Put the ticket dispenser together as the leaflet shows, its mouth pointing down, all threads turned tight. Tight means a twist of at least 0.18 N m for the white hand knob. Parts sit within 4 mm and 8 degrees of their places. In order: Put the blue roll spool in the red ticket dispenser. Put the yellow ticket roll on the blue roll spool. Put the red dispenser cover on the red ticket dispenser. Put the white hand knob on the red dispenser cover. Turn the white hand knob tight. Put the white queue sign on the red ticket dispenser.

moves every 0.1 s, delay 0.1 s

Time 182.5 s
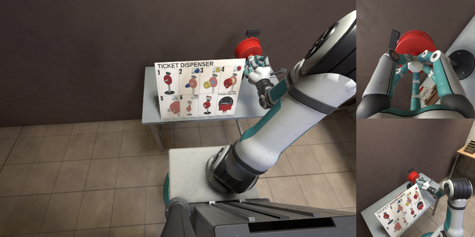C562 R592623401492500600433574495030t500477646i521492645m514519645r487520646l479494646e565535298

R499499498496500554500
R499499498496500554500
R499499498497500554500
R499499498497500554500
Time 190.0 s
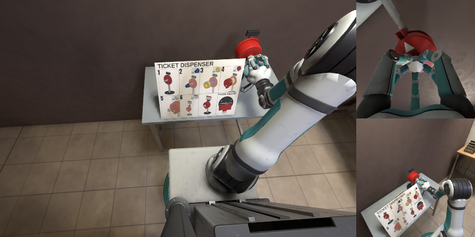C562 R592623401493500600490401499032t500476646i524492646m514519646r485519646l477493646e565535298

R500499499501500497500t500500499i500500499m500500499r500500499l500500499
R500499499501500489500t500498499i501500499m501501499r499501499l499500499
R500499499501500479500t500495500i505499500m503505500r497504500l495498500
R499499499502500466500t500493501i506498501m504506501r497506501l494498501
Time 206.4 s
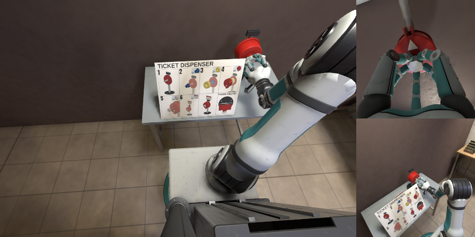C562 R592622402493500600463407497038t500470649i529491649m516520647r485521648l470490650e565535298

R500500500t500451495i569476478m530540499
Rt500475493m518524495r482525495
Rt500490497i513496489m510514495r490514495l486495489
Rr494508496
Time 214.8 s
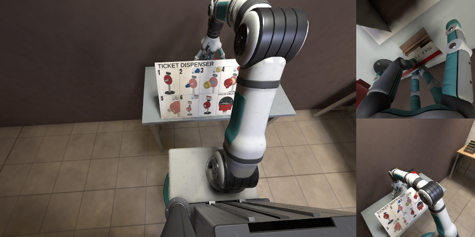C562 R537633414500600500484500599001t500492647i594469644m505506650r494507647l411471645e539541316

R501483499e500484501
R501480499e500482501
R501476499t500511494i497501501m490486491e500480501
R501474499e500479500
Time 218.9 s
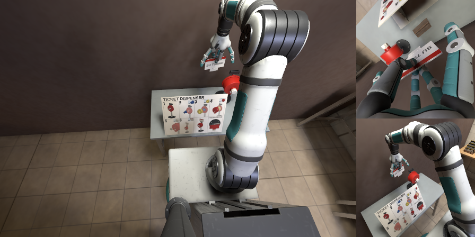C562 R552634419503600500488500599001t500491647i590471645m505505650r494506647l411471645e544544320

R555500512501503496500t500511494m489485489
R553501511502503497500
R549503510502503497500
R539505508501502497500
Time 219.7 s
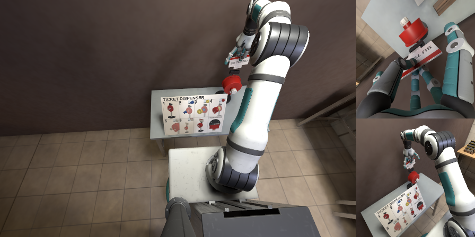C562 R589639428511599502495499600001t500491647i590471645m505505650r494506647l411471645e557555330

R500502499
hold
hold
hold
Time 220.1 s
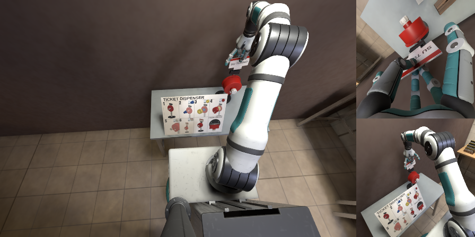C562 R589640428511599502495499600001t500491647i590471645m505505650r494506647l411471645e557555330

hold
hold
R499499498
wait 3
R500499499501501501500
R500501498502501502500
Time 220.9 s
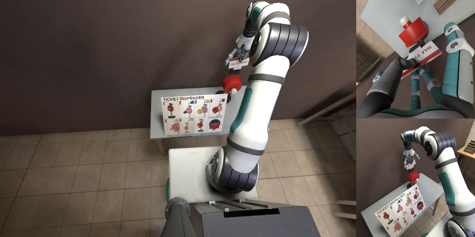C562 R589640428511599502495498600001t500491647i590471645m505505650r494506647l411471645e557555330

R500502498503501502500
R499502498503501502500
R500501499503501502500
R500501498502501502500
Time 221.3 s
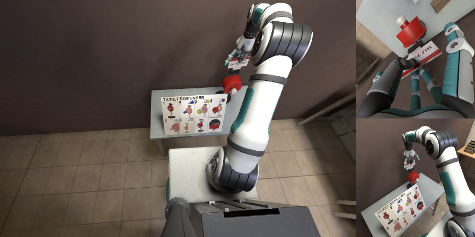C562 R589641428508599506497494600001t500491647i590471645m505505650r494506647l411471645e558554329

hold
hold
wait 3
R501501499
R502502500
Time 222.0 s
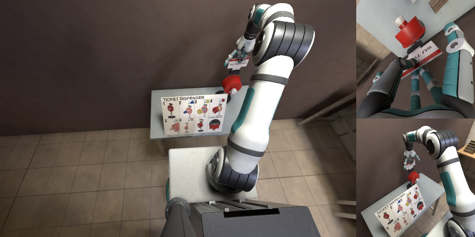C562 R589642428507600507498493600001t500491647i590471645m505505650r494506647l411471645e558553328

R501502500
R500502499
hold
R500501498
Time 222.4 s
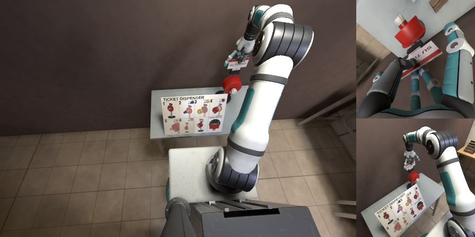C562 R589643428507600507498493600001t500491647i590471645m505505650r494506647l411471645e558554328

R500501499
R500501499
hold
hold
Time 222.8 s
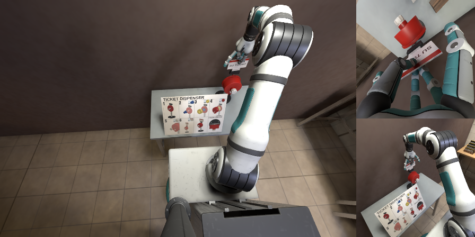C562 R589644428507600507498493600001t500491647i590471645m505505650r494506647l411471645e558554329

hold
R499499499
R498500499500500501500
R500502499500500502500
R503503498500500503500
R504504499500500505500
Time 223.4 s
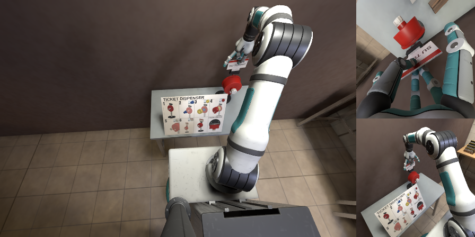C562 R589645428506600507498493600001t500491647i590471645m505505650r494506647l411471645e559554329

R505505499500500506500
R505506499500500505500
R504506499500500504500
R502503499
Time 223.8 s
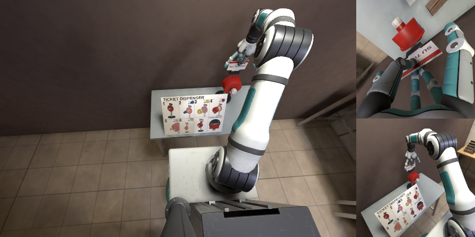C562 R590647428498600507498493600001t500491647i590471645m505505650r494506647l411471645e561557330

R500501499
hold
hold
R500500499
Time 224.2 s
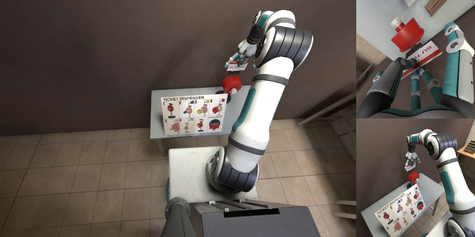C562 R591648428496600507498493600002t500491647i590471645m506506650r494507647l411471645e562558331

hold
Rt500508495m491489492r506494495
Rt500503499m497496498r502498499
Rt500499500m500500499r500501500
Rm501501498
R500500499500501500500t500499500r499501500
Rm501501498
Rt500497500m501502499r498502500
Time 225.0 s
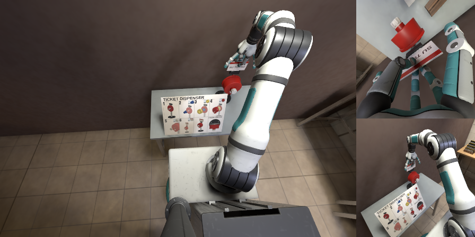C562 R591649428496600507499493600005t500489648i590471645m507507649r493508647l411471645e562558331

R500495498t500493499i508497496m504506499r497505499l492497496
R500491498t500491499i513496493m505508499r496507499l485495491
R500484498t500490499i513496492m506510499r495509499l485495491
R500477496500499500500t500490500i513496491m506510500r494510500l487496491
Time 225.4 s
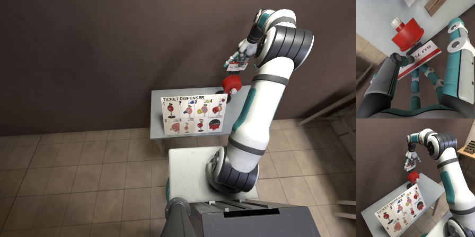C562 R591646428496600507499493600018t500481647i599468640m511513647r490513646l401468640e562557330

R501472489t500492500i511496491m505509500r494508501l490497492
R502471478500498500500i508497493
R503472464i505498496r498503500l496499496
R504476453
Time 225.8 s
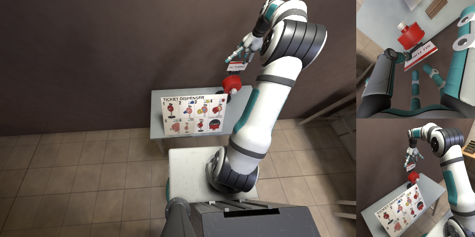C562 R592634419496600507497493600039t500472646i611464630m516522647r484522647l389464631e560548321

R503482450l497499497
R502488454499501500500l498499498
R501493467
R501495480l497499497
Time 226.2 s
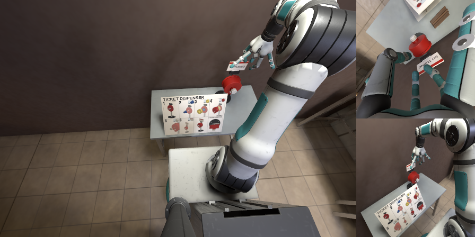C562 R593628402497600507498493600040t500472646i613463629m517523647r483523646l390464632e558538309

R501498490
hold
Rl497499497
hold
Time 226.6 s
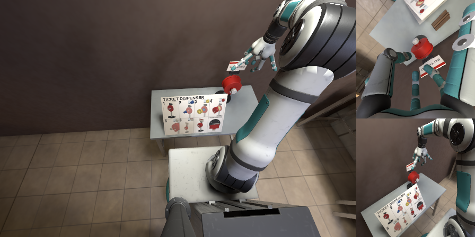C562 R593628399497600506498494600040t500472646i613463629m517523647r483523646l389464631e557536305

hold
hold
hold
hold
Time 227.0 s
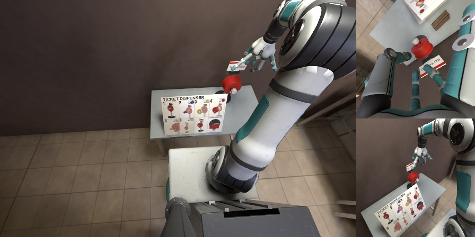C562 R593628399497600506498494600040t500472646i613463629m517523647r483523646l388464630e557536305

hold
hold
hold
hold
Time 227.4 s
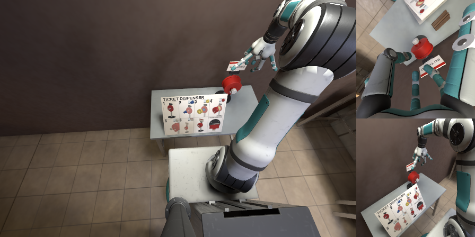C562 R593628399497600506498494600040t500472646i613463629m517523647r483523646l388464630e557536305

done
